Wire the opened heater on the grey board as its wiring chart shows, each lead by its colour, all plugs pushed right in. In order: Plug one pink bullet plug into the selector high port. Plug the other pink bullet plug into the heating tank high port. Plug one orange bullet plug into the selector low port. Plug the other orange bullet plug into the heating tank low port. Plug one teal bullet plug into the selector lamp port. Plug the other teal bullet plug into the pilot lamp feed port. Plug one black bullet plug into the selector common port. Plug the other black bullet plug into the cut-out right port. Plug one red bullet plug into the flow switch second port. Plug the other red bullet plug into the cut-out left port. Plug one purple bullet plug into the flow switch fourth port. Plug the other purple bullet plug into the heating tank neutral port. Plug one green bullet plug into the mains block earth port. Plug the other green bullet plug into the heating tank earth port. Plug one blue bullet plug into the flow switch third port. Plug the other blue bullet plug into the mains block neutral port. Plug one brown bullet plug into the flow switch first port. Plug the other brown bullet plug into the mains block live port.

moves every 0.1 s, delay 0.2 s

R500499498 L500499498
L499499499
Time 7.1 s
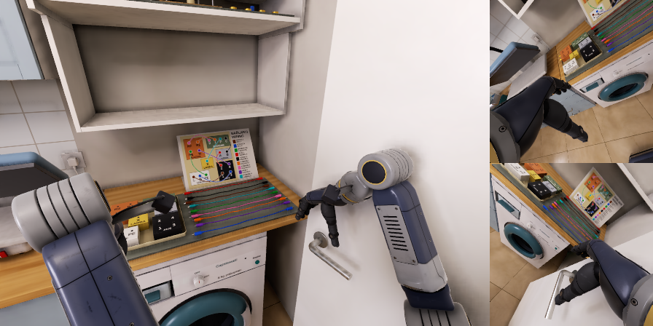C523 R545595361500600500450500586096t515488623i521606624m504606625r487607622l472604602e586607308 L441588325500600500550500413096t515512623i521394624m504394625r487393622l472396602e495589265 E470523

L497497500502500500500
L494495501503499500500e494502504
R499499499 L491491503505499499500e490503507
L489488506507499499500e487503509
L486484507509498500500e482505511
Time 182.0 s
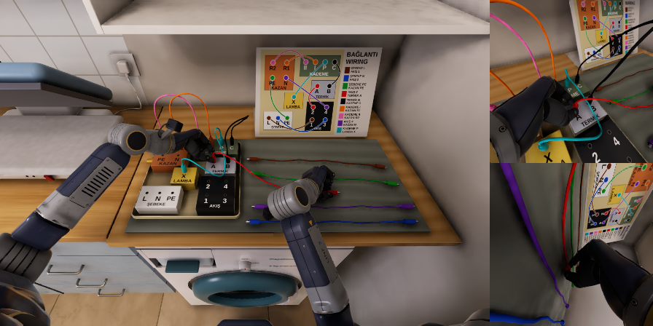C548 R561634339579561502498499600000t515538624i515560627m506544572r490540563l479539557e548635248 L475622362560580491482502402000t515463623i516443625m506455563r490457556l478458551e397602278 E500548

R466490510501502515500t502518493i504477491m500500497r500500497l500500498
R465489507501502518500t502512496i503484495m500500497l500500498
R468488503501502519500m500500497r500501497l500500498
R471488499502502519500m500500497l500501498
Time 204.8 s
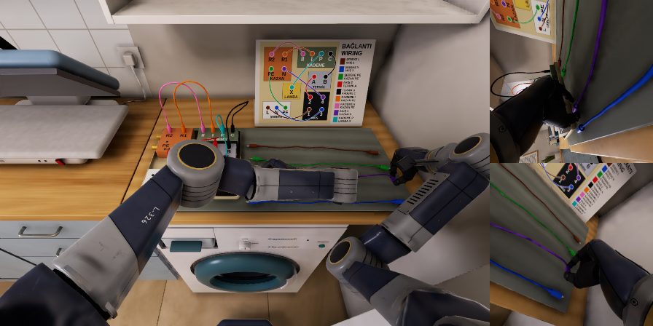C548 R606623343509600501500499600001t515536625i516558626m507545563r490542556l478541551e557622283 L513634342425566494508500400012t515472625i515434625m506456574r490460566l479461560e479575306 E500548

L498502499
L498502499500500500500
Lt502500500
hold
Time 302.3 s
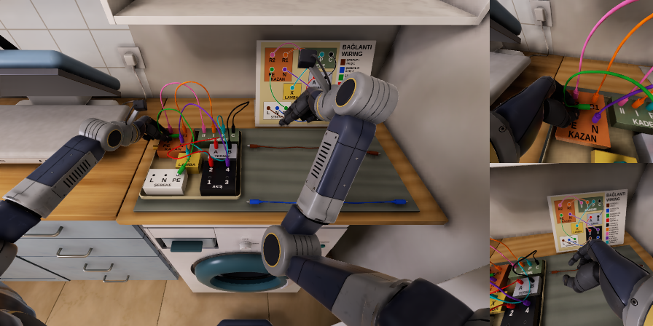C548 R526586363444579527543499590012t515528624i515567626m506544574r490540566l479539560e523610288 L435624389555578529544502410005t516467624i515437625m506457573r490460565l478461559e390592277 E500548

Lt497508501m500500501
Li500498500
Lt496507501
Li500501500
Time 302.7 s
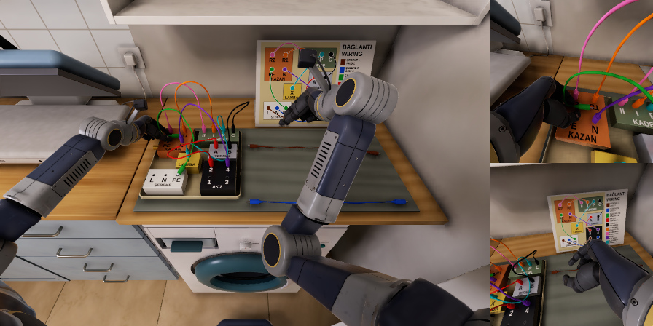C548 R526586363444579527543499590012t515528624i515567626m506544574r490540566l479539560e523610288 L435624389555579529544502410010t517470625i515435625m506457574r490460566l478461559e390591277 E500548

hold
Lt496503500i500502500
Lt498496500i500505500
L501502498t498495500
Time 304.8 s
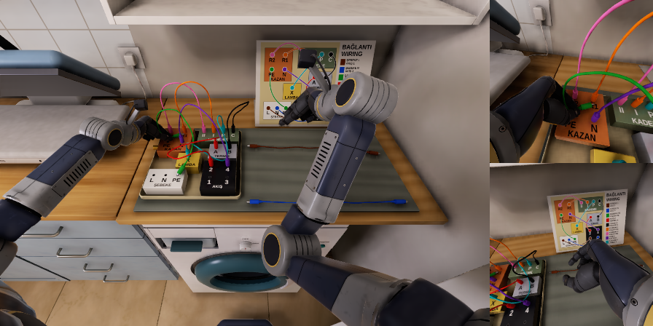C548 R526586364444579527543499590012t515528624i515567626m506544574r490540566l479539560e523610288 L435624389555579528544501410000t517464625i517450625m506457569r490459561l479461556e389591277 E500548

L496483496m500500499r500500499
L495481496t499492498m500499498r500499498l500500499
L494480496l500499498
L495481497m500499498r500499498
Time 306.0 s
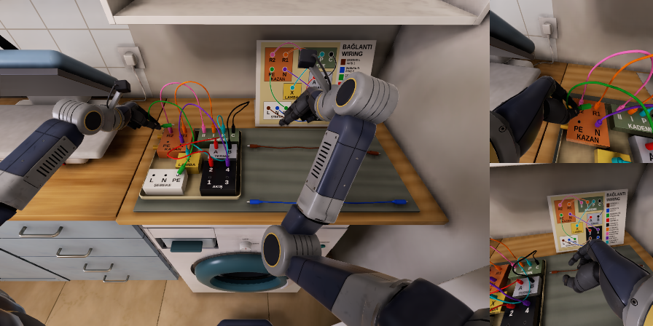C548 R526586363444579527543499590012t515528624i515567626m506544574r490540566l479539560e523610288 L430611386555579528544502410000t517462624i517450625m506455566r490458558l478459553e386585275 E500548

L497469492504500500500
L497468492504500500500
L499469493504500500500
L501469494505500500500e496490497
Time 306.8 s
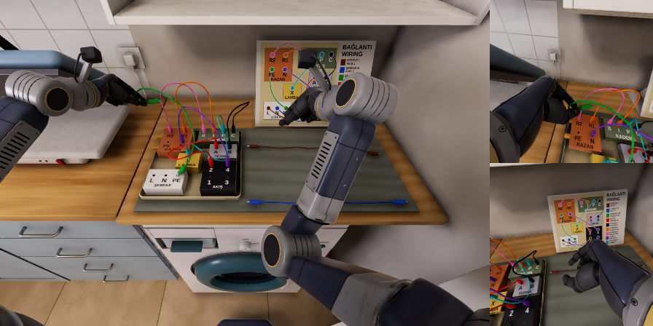C548 R527586363444579527543499590012t515528624i515567626m506544574r490540566l479539560e523610288 L428586382555575538544513411000t517462625i517450625m506455566r490458558l478459553e381577271 E500548

L509469496506500499500e500491503
L510470496505500499500e501490505
L510472497505500500500e501491505
L511474497505500500500e501491505
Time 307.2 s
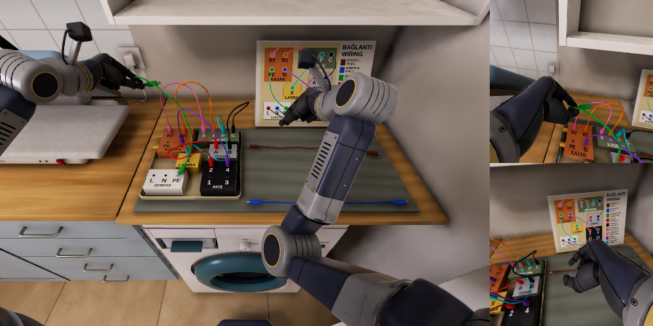C548 R527586363444579527543499590012t515528624i515567626m506544574r490540566l479539560e523610288 L432571381555570545544521413000t517462624i517450625m506455566r490458558l478459553e380572271 E500548

L511475497505500500500
L510476497505500500500
L509477498504500500500
L509479498504500500500
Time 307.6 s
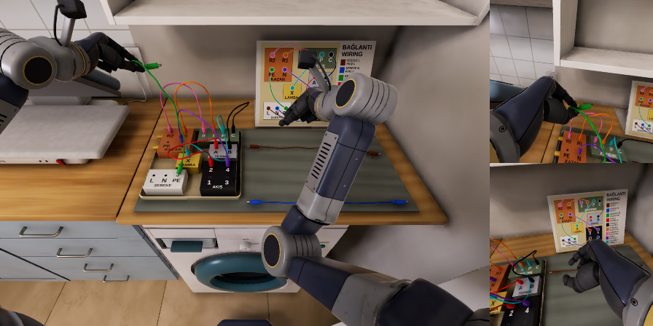C548 R527586363444579527543499590012t515528624i515567626m506544574r490540566l479539560e523610288 L436559380555567550544527414000t517462624i517450625m506455566r490458558l478459553e380568273 E500548

L510481498504500500500e502490505
L510481498504500500500
L509482498504500500500
L509482498504500500500
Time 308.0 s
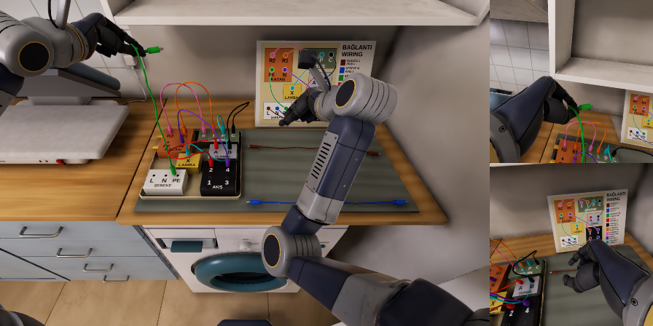C548 R526586363444579527543499590012t515528624i515567626m506544574r490540566l479539560e523610287 L439551380555564553544532416000t517462625i517450625m506455566r490458558l478459553e381565275 E500548

L509483498503500500500
L509483498503500500500
L509482499504500500500
L509483499504500500500e504491506
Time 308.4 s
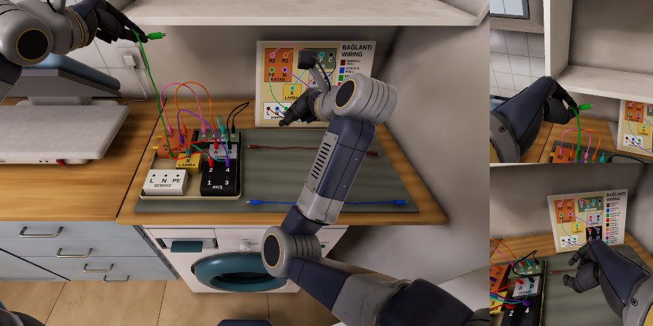C548 R526586363444579527543499590012t515528624i515567626m506544574r490540566l479539560e523611287 L443544380555561557544536418000t517462624i517450625m506455566r490458558l478459553e382562277 E500548

L508485498503500500500
L505491498
hold
hold
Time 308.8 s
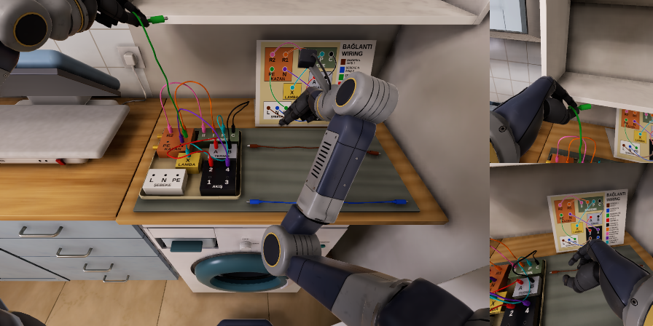C548 R526586363444579527543499590012t515528624i515567626m506544574r490540566l479539560e523610288 L446536380555558560544540420000t517462624i517450625m506455566r490458558l478459553e383558279 E500548

hold
hold
hold
hold
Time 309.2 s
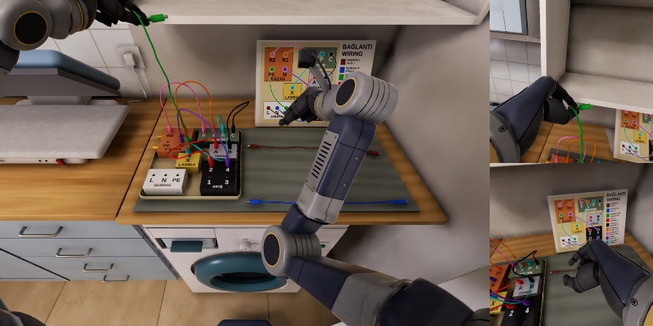C548 R526586363444579527543499590012t515528624i515567626m506544574r490540566l479539560e523610288 L446536380555558560544541420000t517462625i517450625m506455566r490458558l478459553e383558279 E500548

hold
hold
hold
hold
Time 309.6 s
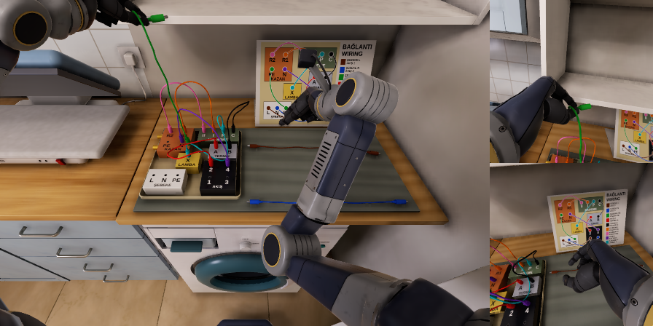C548 R526586363444579527543499590012t515528624i515567626m506544574r490540566l479539560e523610288 L446536380555558560544541420000t517462625i517450625m506455566r490458558l478459553e383558279 E500548

hold
hold
hold
hold
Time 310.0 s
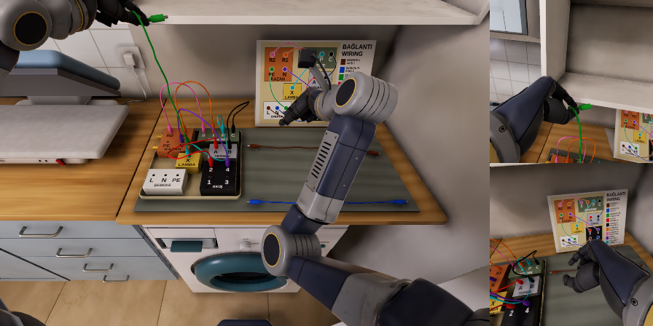C548 R526586363444579527543499590012t515528624i515567626m506544574r490540566l479539560e523610288 L446536380555558560544541420000t517462625i517450625m506455566r490458558l478459553e383558279 E500548

hold
hold
hold
hold
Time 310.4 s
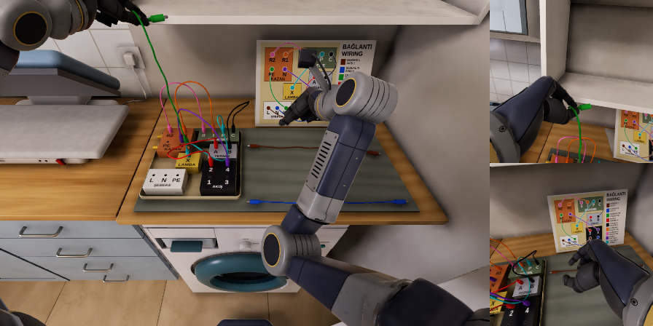C548 R526586363444579527543499590012t515528624i515567626m506544574r490540566l479539560e523610288 L446536380555558560544541420000t517462625i517450625m506455566r490458558l478459553e383558279 E500548

hold
hold
hold
hold
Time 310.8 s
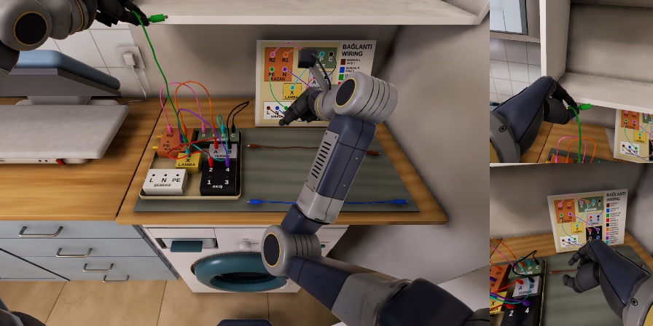C548 R526586363444579527543499590012t515528624i515567626m506544574r490540566l479539560e523610288 L446536380555558560544541420000t517462625i517450625m506455566r490458558l478459553e383558279 E500548

hold
hold
hold
hold
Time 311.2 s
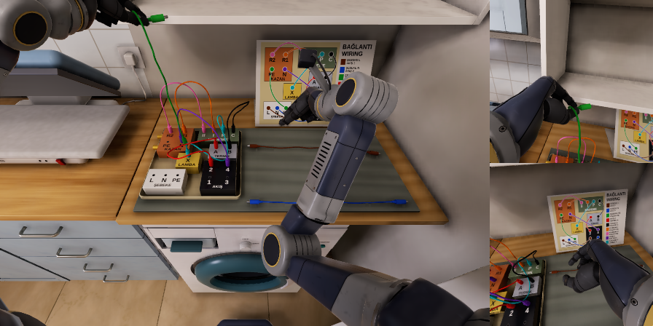C548 R526586363444579527543499590012t515528624i515567626m506544574r490540566l479539560e523610288 L446536380555558560544541420000t517462625i517450625m506455566r490458558l478459553e383558279 E500548

hold
hold
hold
hold
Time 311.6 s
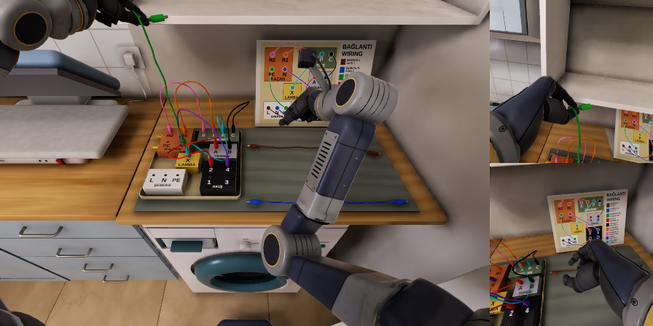C548 R526586363444579527543499590012t515528624i515567626m506544574r490540566l479539560e523610288 L446536380555558560544541420000t517462625i517450625m506455566r490458558l478459553e383558279 E500548

hold
hold
hold
hold
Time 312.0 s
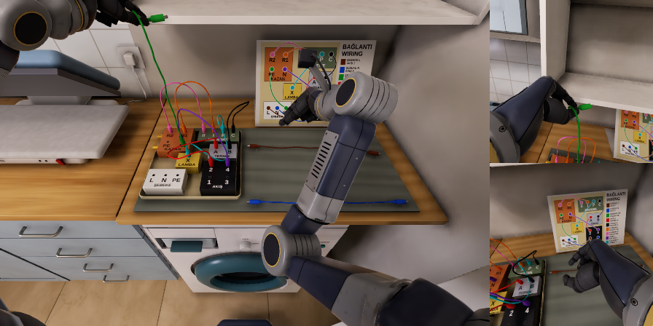C548 R526586363444579527543499590012t515528624i515567626m506544574r490540566l479539560e523610288 L446536380555558560544541420000t517462625i517450625m506455566r490458558l478459553e383558279 E500548

hold
hold
hold
hold
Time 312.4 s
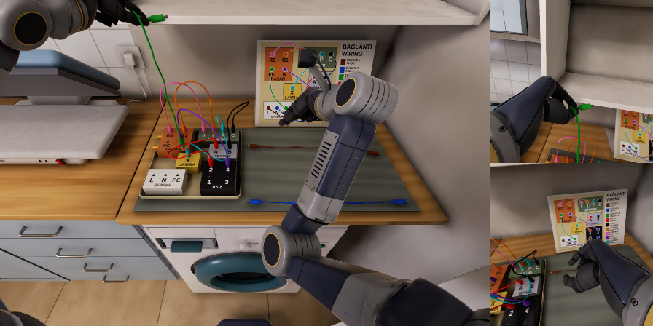C548 R526586363444579527543499590012t515528624i515567626m506544574r490540566l479539560e523610288 L446536380555558560544541420000t517462625i517450625m506455566r490458558l478459553e383558279 E500548

hold
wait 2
R511503498499500500500 L501493498
R522507497 L501486497
R535511496 L502480496
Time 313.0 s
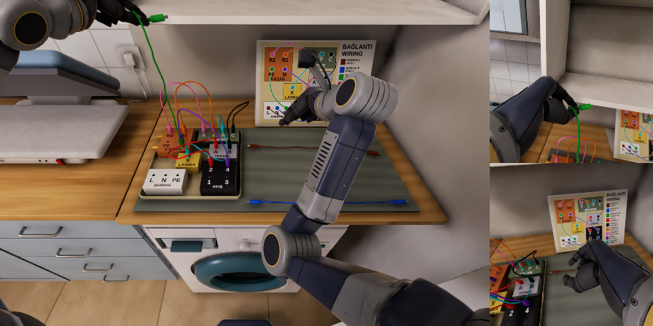C548 R527586363444579527543500590012t515528624i515567626m506544574r490540566l479539560e523610288 L446535380555558560544541420000t517462624i517450625m506455566r490458558l478459553e383558279 E500548

R544513495 L501476496e503483502
R548514494 L501473495e503484502
R550516494 L500473492e505491506
R550516494 L501476487e506499509
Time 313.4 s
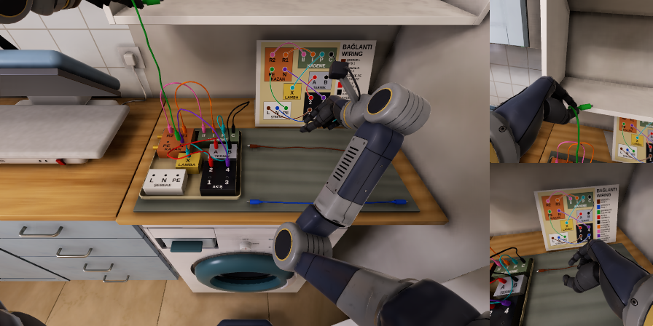C548 R540591362444579526543500590012t515528624i515567626m506544574r490540566l479539560e529612289 L446528379555558560544541420000t517462625i517450625m506455566r490458558l478459553e384553279 E500548

R550516494 L503479482e507506512
R550516495 L505484476
R550516495 L507489472t499492498m500500499e500501500
R550516493 L508493469t499493498e500505501
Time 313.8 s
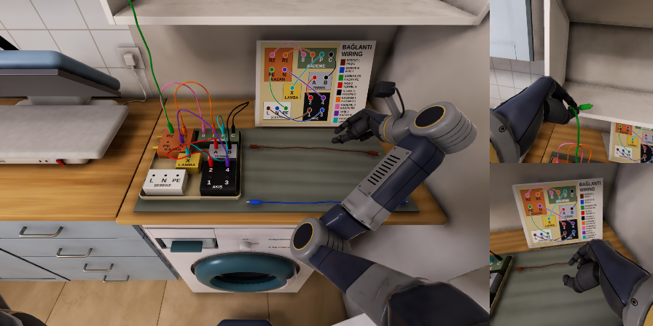C548 R565599360444579526543500590012t515528624i515567626m506544574r490540566l479539560e538614291 L447517373555558560544541420000t517462625i517450625m506455566r490458558l478459553e386552283 E500548

R549515493 L511495469t499492498e500503501
R549515495 L518497471e503498504
R547515495 L527501475i501507498e509498512
R537512495 L537504483m500501501e514495518
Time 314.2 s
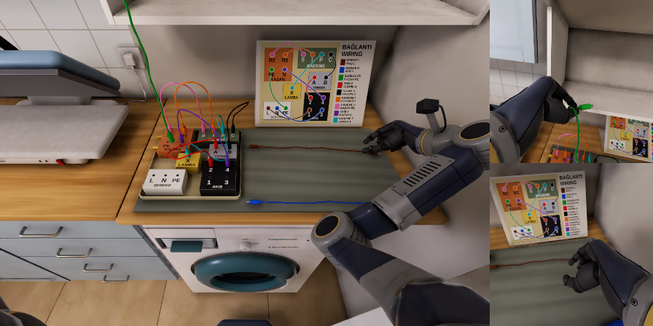C548 R587606357444579526543500591012t515528624i515567626m506544574r490540566l479539560e550613294 L451514360555558560544541420000t517462625i517449625m506455565r490458558l478459553e386552282 E500548

R525508497 L544507490t499492497e521495525
R513504498 L547509493m500500501e528496530
L547509494i501507497
L546509496
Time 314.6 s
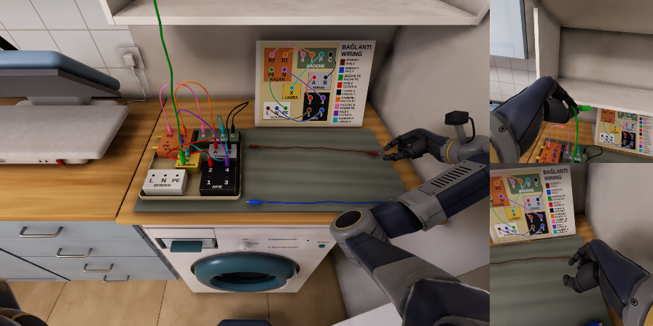C548 R602611356444579526543500590012t515528624i515567626m506544574r490540566l479539560e559611295 L468516353555558560544541420000t516462625i517450625m506456566r490458558l478459553e392551290 E500548

L546510497m500500499
L547511499e532487519
L547512502e532488517
L545513504e534492516
